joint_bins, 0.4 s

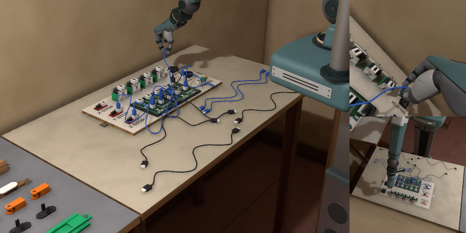R joints -3 62 78 1 -10, 749 43 144, 4 -11 -99, 98 19 2, 1, tips 17 34 124, 16 57 125, 6 45 63. Torso joints 836. Base. Camera -654 1175 867, 67 -56 -49, -64 -76 -1

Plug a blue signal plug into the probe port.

128 162 86 135 121 0 128 128 128 128 128 128 128 128 128 128 128 128 128
